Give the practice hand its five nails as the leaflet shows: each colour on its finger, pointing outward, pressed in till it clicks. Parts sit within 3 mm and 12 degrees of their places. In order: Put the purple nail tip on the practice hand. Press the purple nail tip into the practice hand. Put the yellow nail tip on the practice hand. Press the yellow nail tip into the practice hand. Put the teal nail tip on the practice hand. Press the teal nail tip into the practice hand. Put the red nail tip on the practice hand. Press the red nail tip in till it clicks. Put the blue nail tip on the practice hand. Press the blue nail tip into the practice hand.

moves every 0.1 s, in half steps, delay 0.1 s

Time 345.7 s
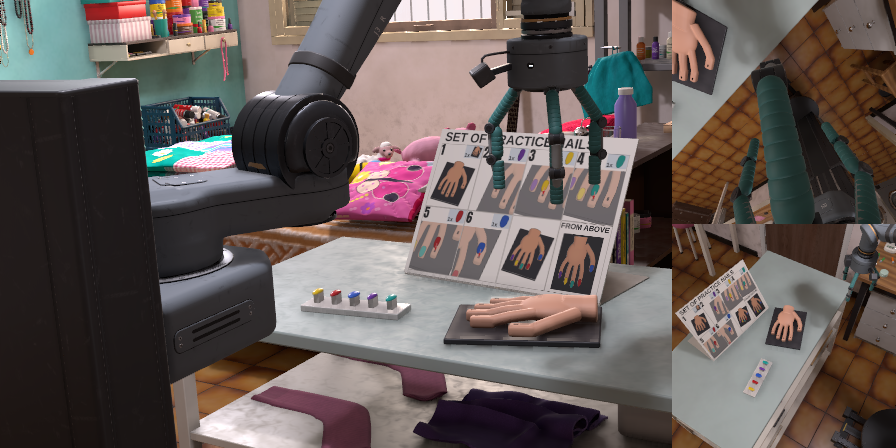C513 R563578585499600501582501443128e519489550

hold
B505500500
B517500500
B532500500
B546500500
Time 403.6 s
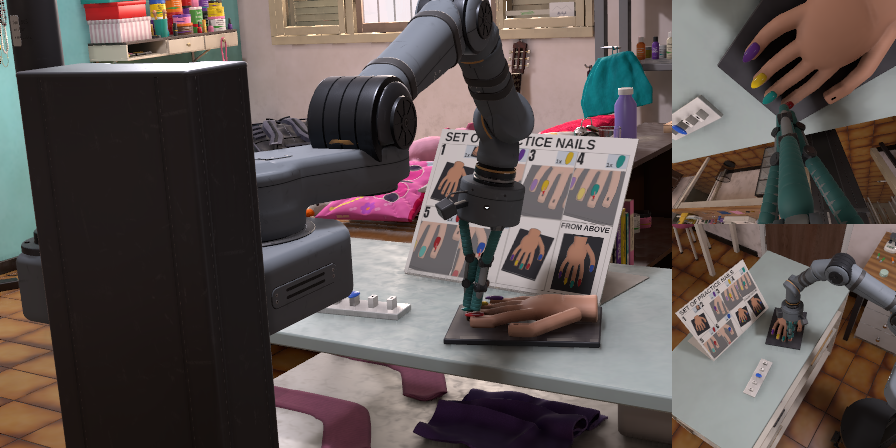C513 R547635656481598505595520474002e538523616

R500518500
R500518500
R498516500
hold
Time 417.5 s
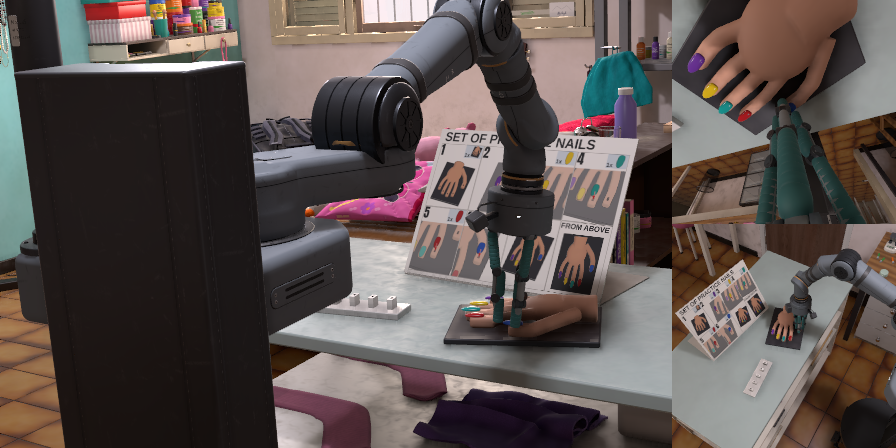C513 R559638643488599500597512478020e544524610

R500506500500500500510
R500506500500500502504
hold
hold
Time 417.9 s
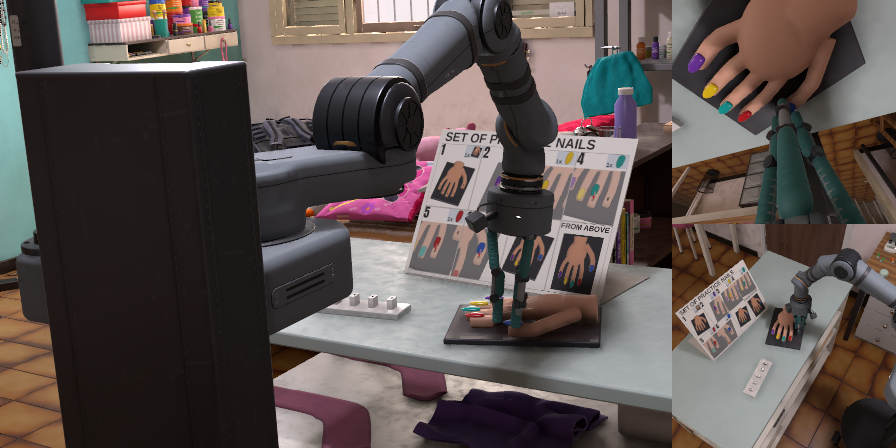C513 R559638643488599500597512478024e544523610

R500504500
R500496500
R500486500
R502484498505504508500
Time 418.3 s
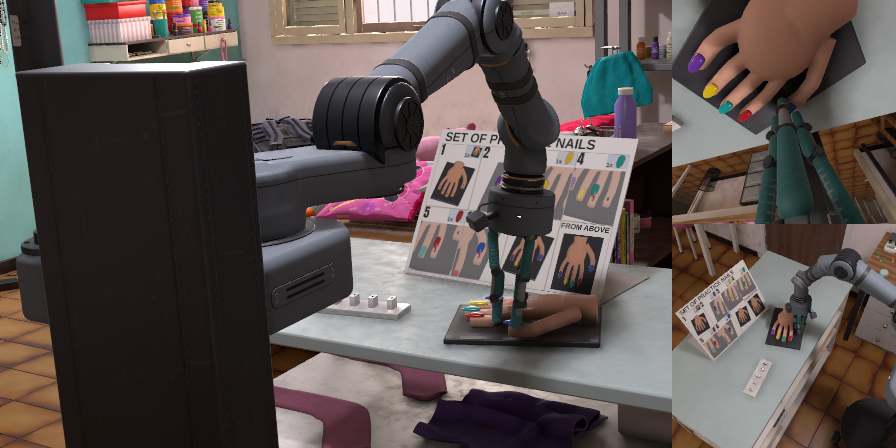C513 R559637643487599500597513478025e544523610

R504486496509508513500
R508494497507508512500
R504498500
hold
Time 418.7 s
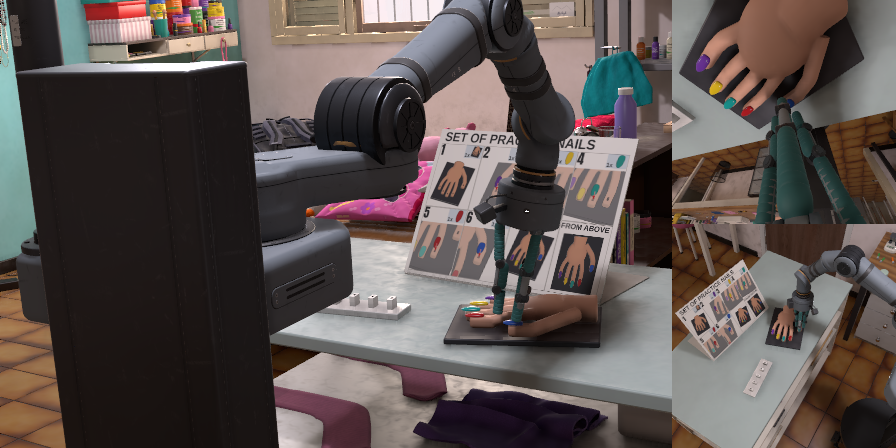C513 R560635642481598505595520474025e547522606

R498500502500500500475
hold
hold
hold
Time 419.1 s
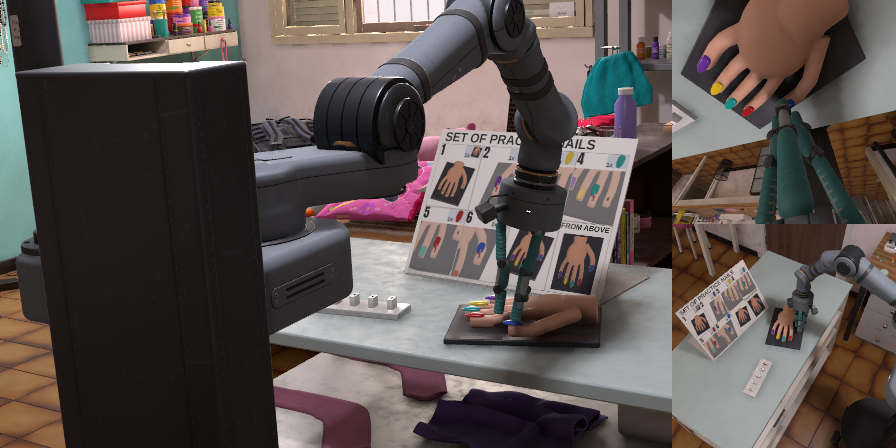C513 R560635643480598505594521474018e547523606

hold
hold
hold
R500508500
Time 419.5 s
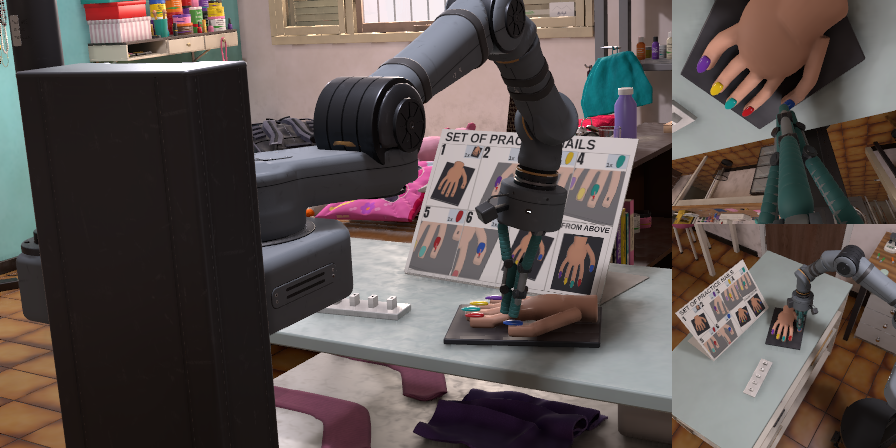C513 R560635643480598505594521474002e547523606

R500516500
R500520500
R500520500
hold
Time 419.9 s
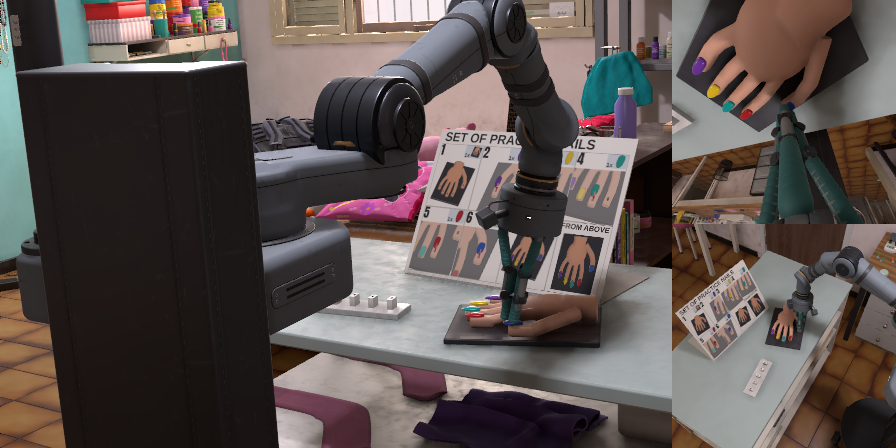C513 R560637643480598505594521474002e548524607

R500514498
hold
hold
R500500500
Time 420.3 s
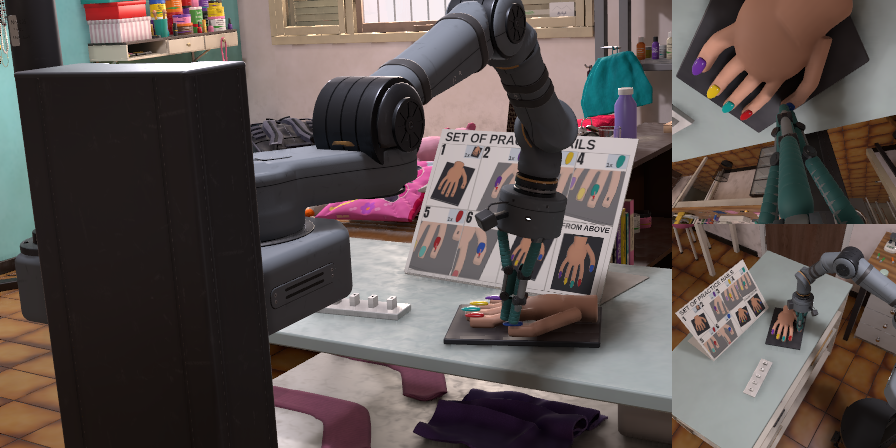C513 R560637643480598506594520474002e548525607

R500486500
R500462498
R498442494500500500540
R491434489500500500540
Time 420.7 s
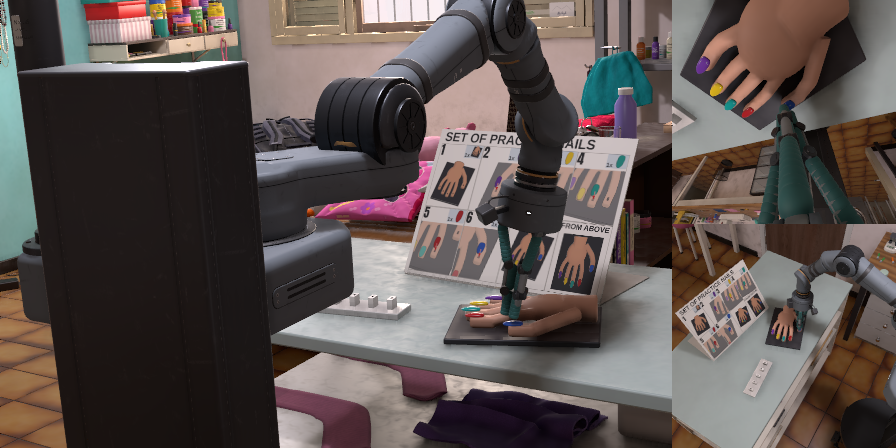C513 R560634643480598505594520474002e547521606

R485432485500500500540
R480432479498498500540
R476436472498498500540
R472446468498500502540
